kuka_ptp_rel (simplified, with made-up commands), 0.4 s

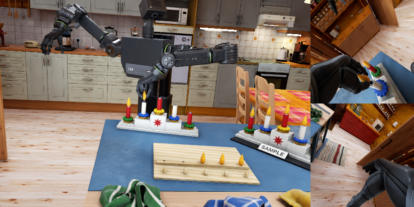R joints -14 128 27 114 101 -54 45, 494 -283 336, 0 0 -100, 100 0 0, 81, tips 13 -10 103, 18 89 104, 3 90 105, -11 90 102, -24 88 86. L joints 116 72 -119 135 95 -44 -3, 384 162 169, -1 -1 -100, -46 89 -1, 10, tips 13 -26 104, 20 -48 106, 5 -49 105, -8 -36 47, -18 -35 42. Torso joints 708. Base. Camera 1519 724 480, -88 -39 -26, -42 91 7

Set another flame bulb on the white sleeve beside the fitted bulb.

L: PTP_REL {A1 -2.34, A2 -0.13, A3 0.55, A4 -2.16, A5 5.79, A6 0.77, A7 -9.98}
L: GRIP(0.0)
